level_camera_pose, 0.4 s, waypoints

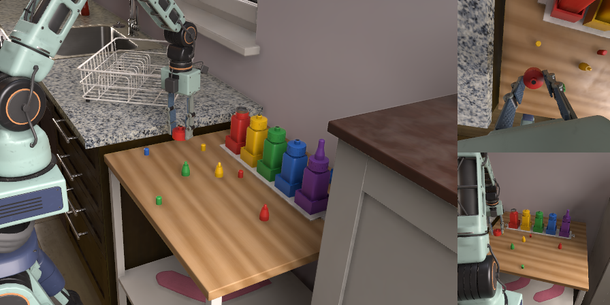R -109 612 1322, 0 100 0, 85 0 -53, 46. Base. Camera 700, 2 46 89, 100 -5 0
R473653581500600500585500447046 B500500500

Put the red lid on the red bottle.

R489637586500600500598500520044
